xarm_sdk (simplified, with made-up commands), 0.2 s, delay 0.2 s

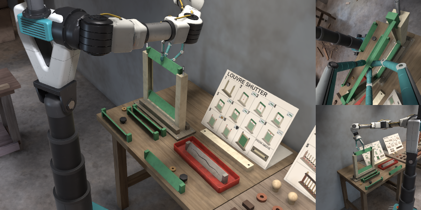R 570 -140 333, -50 22 -84, 75 -36 -55, 13, tips 0 -14 199, 9 8 198, -9 8 197. Base. Camera -870 -965 1206, 71 42 -56, 52 -86 0
arm.set_servo_cartesian([570.3, -140.2, 333.0, -146.8, 0.8, 65.0])
arm.set_gripper_position(61)
arm.move_thumb(0.0, -14.0, 198.6)
arm.move_index(9.3, 7.7, 197.5)
arm.move_middle(-8.9, 8.1, 197.4)
base.move(0.0, 0.0, 0.0)

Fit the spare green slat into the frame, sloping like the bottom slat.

arm.set_servo_cartesian([560.1, -136.3, 333.6, -147.5, 0.7, 65.2])
arm.set_gripper_position(263)
arm.move_thumb(0.0, -33.2, 199.6)
arm.move_index(34.1, 19.0, 199.1)
arm.move_middle(-34.6, 19.4, 199.4)
base.move(0.1, 0.0, 0.0)
